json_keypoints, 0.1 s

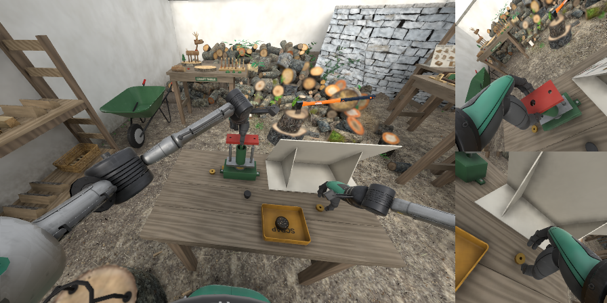R 448 -345 62, 0 0 -100, 100 -2 0, 42, tips 15 19 125, 24 75 125, 6 75 125, -10 40 67, -22 39 60. L 608 -7 234, 0 -1 -100, -100 1 0, 47, tips 15 -17 124, 24 -80 126, 6 -80 126, -10 -43 56, -22 -42 51. Base. Head 5 40. Camera 102 7 611, 74 7 -67, 9 -100 0
{"right": {"points": [447.6, -344.9, 182.0, 417.2, -344.9, 61.9, 478.8, -345.9, 62.1], "thumb": [15.2, 18.6, 124.6], "index": [23.5, 75.1, 125.3], "middle": [6.4, 75.3, 125.5], "ring": [-10.0, 40.2, 66.5], "little": [-21.5, 39.5, 60.1]}, "left": {"points": [607.9, -5.2, 354.1, 574.7, -6.4, 234.0, 642.0, -7.4, 234.3], "thumb": [14.6, -17.4, 124.1], "index": [24.3, -79.7, 125.6], "middle": [6.5, -79.7, 125.7], "ring": [-9.9, -42.9, 55.6], "little": [-21.8, -41.6, 50.6]}, "base": [0.0, 0.0, 0.000], "head": [0.089, 0.696]}

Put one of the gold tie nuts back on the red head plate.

{"right": {"points": [447.0, -345.0, 182.3, 416.5, -345.0, 62.1, 478.4, -346.0, 62.4], "thumb": [15.4, 18.3, 124.6], "index": [23.5, 75.0, 125.7], "middle": [6.4, 75.7, 125.8], "little": [-21.3, 39.5, 60.2]}, "left": {"points": [606.9, -4.4, 349.7, 581.2, -5.8, 229.6, 633.8, -6.5, 229.9], "thumb": [20.1, -63.8, 105.3], "index": [22.0, -54.3, 120.2], "middle": [6.2, -54.0, 116.9], "ring": [-10.1, -42.3, 56.2], "little": [-21.3, -41.1, 51.1]}, "base": [0.1, -0.1, 0.000], "head": [0.091, 0.696]}
